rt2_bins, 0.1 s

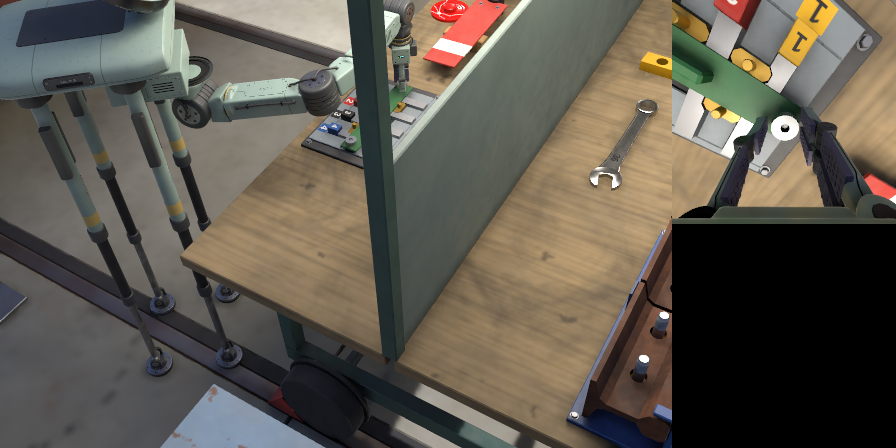R 815 139 60, 0 1 -100, 12 99 1, 40. Base. Camera 547 -1777 1507, 0 69 -73, 99 -11 -10

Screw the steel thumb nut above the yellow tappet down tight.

0 128 128 127 128 127 156 169 128 128 128
